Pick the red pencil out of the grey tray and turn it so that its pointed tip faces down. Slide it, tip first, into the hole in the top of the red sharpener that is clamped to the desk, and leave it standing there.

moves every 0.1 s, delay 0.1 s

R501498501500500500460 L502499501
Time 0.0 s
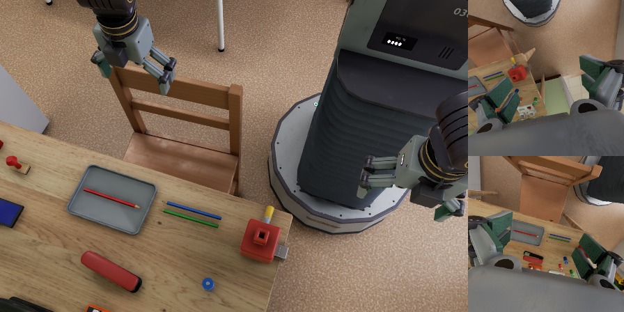C566 R456663365500600500595500468112e475622463 L572654300500600500595500468112e672604316

R500502499498501499460
R497508496495504497460
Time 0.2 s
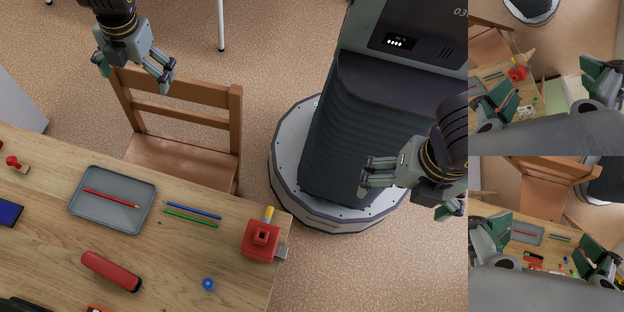C566 R456663364500600500595500468109e475622463 L572654300500600500595500468112e672604316

R493516493492508494460 L501498501
R489523489489512490460
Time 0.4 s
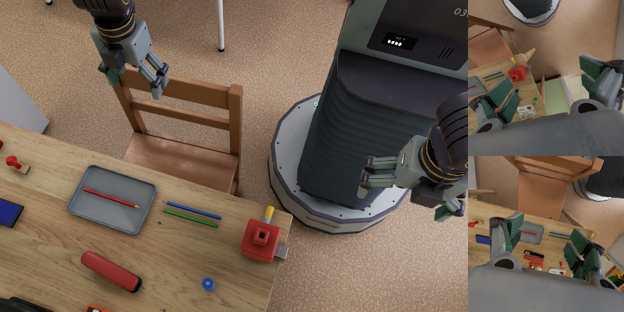C566 R455666363503600495593496464074e475623463 L572654300500600500595500468112e672604316

R485532483488518485464
R482539478488522480500
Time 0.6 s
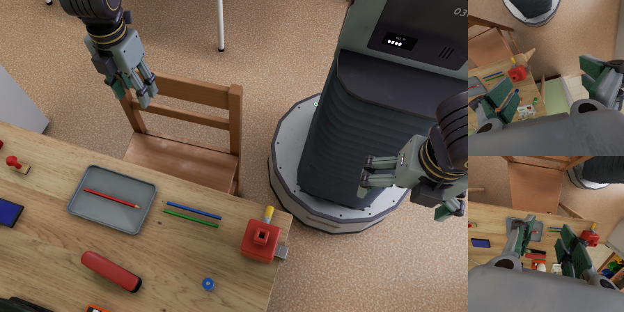C566 R451674359513598484586480453030e474628465 L572654300500600500595500468112e672604316

R481542475492524477500 L501499500
R481541474498524476500
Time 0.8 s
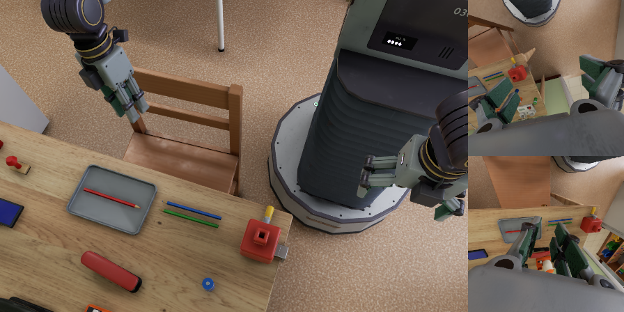C566 R446683354526593474572463441028e471633462 L572654300500600500595500468112e672604316

R483538475502523478500
R486532479505520482500
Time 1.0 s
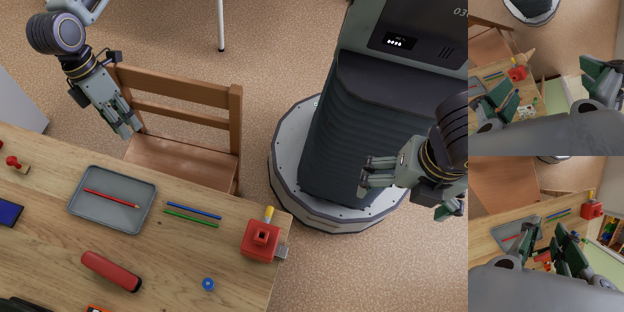C566 R442692348537588470554454429028e467643456 L571654300500600500595500468112e672604316

R488525484507517485500
R490522487508515487500
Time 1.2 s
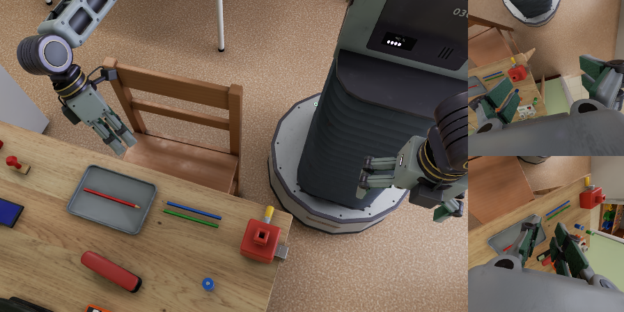C566 R440696345542586469542452423028e466648453 L571654300500600500595500468112e672604316

R490522485509515488500e497542467
R490525483513518487500e499539460
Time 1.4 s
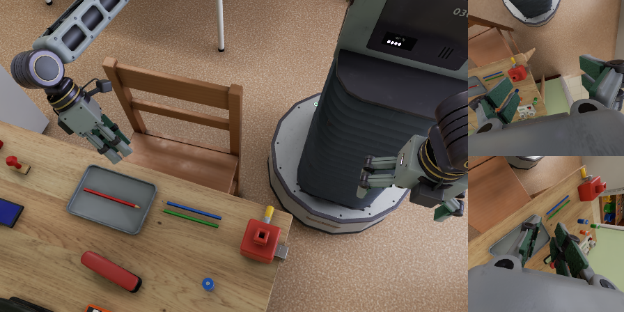C566 R437703341548582470525454415028e464662444 L572654300500600500595500468112e672604316

R489529481518521487500e501535452
R489532481520522487500e504532448
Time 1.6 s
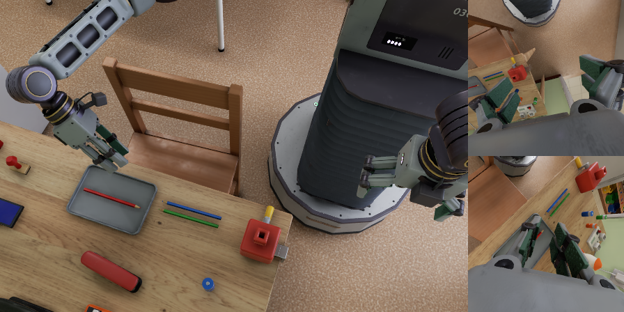C566 R435707339551581471511460409028e464665440 L572654300500600500595500468112e672604316

R489530482521523489500e505523447
R489530484523523491500e508514447
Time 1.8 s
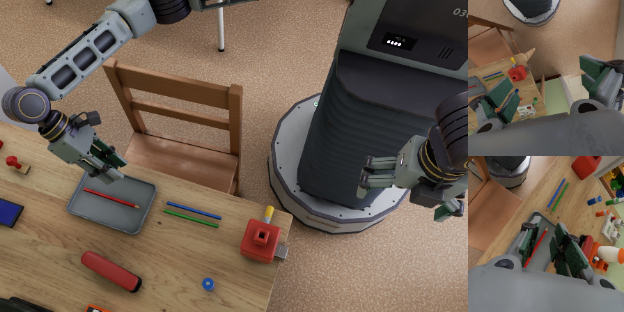C566 R432715334555580475493475404028e465672429 L572654300500600500595500468112e672604316

R491527486519518495500
R493525488513512498500
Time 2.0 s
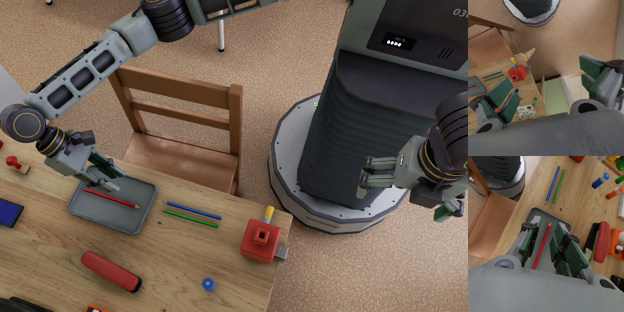C566 R429723330557580480474494404028e467676415 L572654300500600500595500468112e672604316

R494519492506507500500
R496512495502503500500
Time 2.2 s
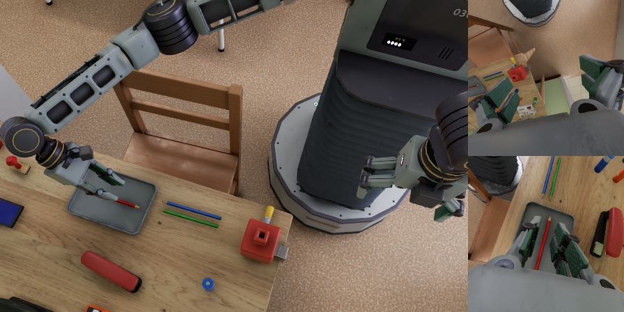C566 R428727328557580481469500405028e468676411 L572654300500600500595500468112e672604316

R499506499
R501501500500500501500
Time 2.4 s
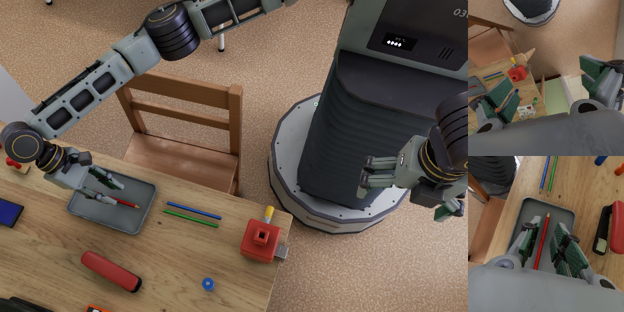C566 R427730327557580481468501405028e470676406 L572654300500600500595500468112e672604316

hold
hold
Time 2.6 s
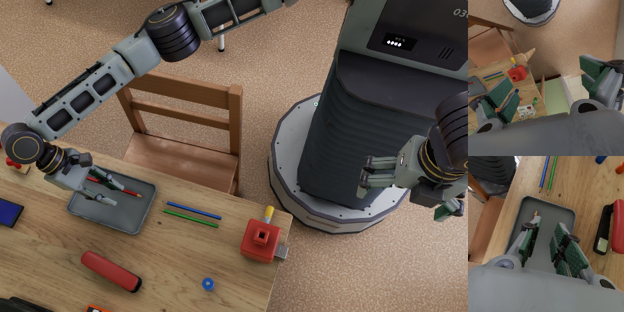C566 R427730327556581481468500405028e469677406 L572654300500600500595500468112e672604316

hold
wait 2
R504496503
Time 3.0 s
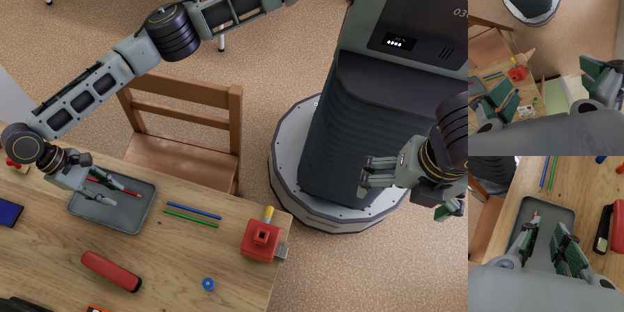C566 R427730327556581481468500405028e469676406 L572654300500600500595500468112e672604316

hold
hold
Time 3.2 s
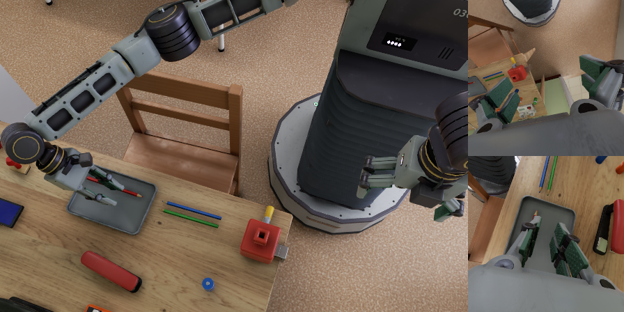C566 R427730327556581481468500405028e469677407 L572654300500600500595500468112e672604316

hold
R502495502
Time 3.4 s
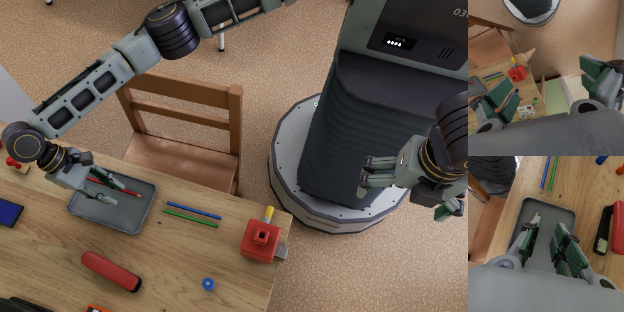C566 R427729327556581481468500405028e469677408 L572654300500600500595500468112e672604316

R502493504
R502492508
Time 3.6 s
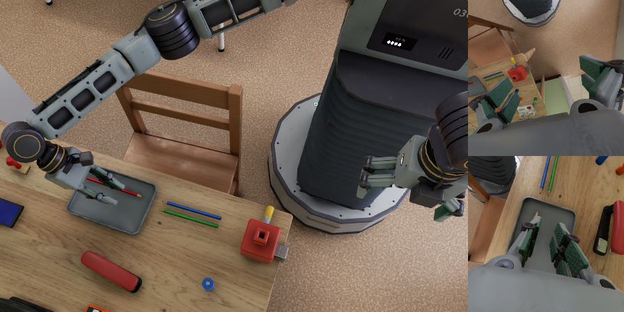C566 R427729327556581481468500405028e469677409 L572654300500600500595500468112e672604316

R502493511
R503496513
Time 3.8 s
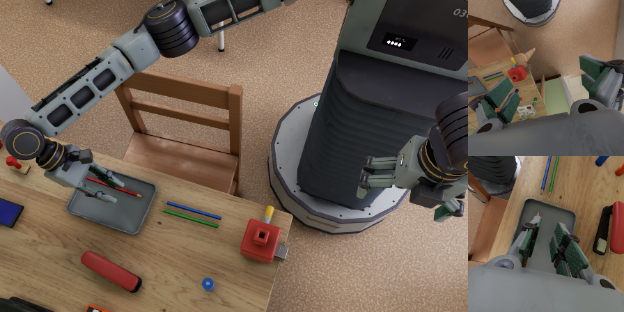C566 R427728329556581481468500405028e468677412 L572654300500600500595500468112e672604316

R503499513500501500500
R503502511
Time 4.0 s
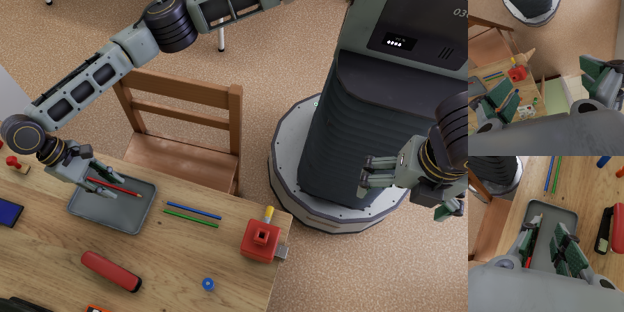C566 R428727331556581481468500405028e468677413 L572654300500600500595500468112e672604316

R502503508
R502503505
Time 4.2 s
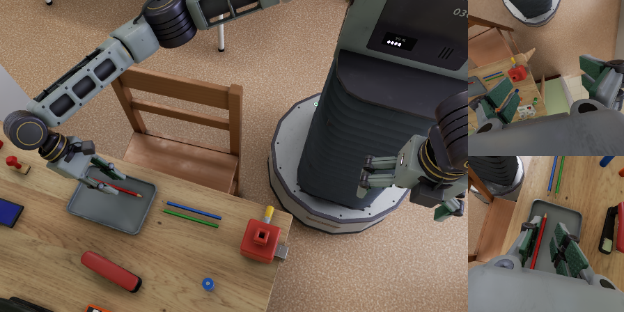C566 R428728333556581481467500406028e467677417 L572654300500600500595500468112e672604316

R502502503
hold
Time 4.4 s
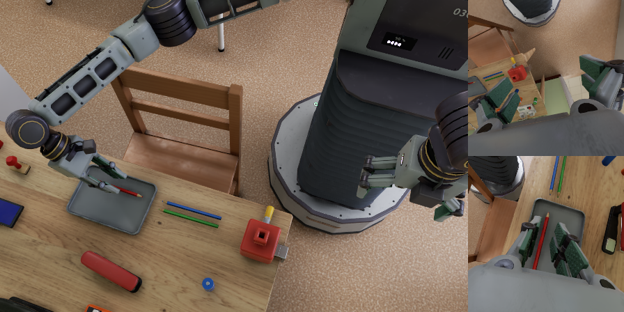C566 R428729334556581481467500406028e467677418 L572654300500600500595500468112e672604316

hold
hold
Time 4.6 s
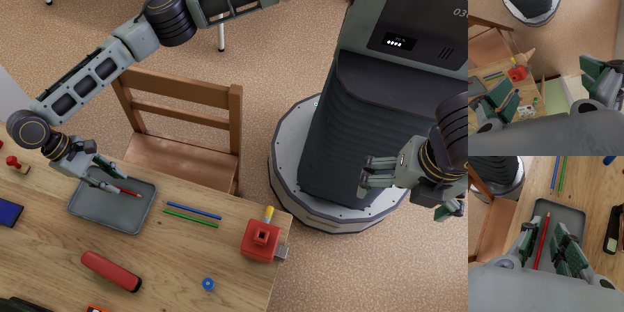C566 R428730335556581481467500406028e467678418 L572654300500600500595500468112e672604316

R501499501
R501501502
R502502502
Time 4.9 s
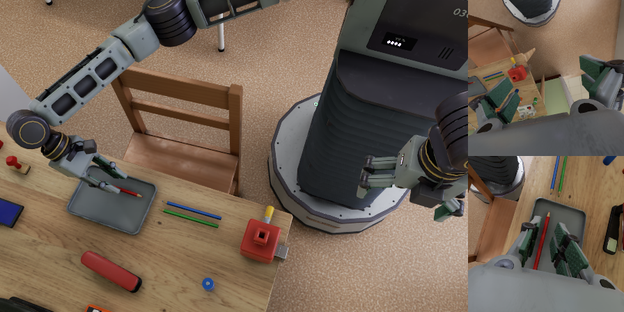C566 R428730335556581481467500406028e467678418 L572654300500600500595500468112e672604316

R502503502
R502503501
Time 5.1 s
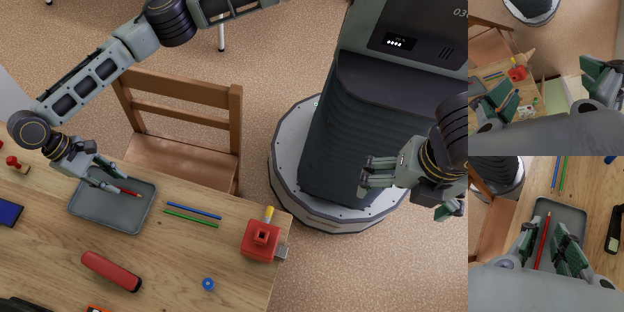C566 R428731335556581481467500406028e467678418 L572654300500600500595500468112e672604316

R501502501
R501502501
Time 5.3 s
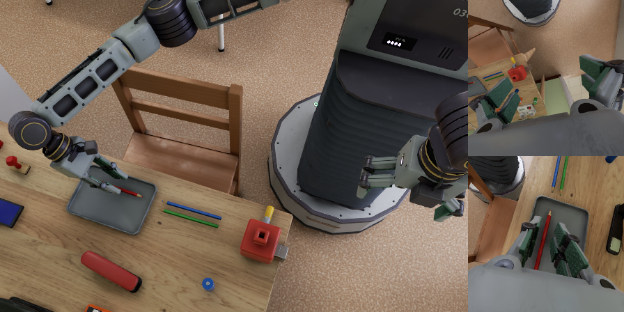C566 R428732335556581481467500406028e467678418 L572654300500600500595500468112e672604316

R502503501
R502504501
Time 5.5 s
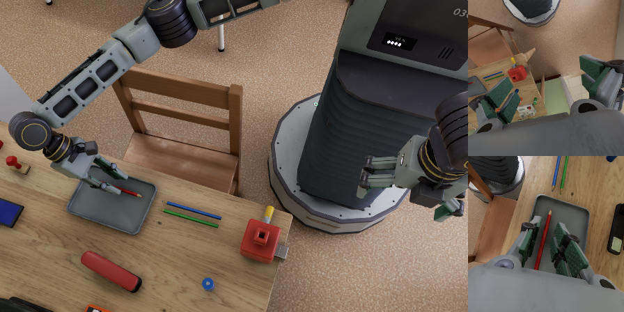C566 R428733335556581481467500406028e468678417 L572654300500600500595500468112e672604316

R502504501499500501500
R501503501
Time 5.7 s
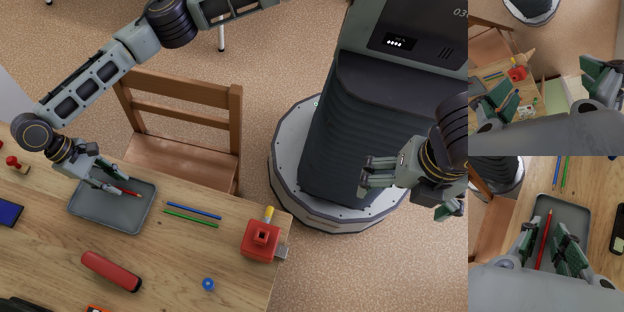C566 R428734335556581481467500406028e468679417 L572654300500600500595500468112e672604316

R501503501
R502504501
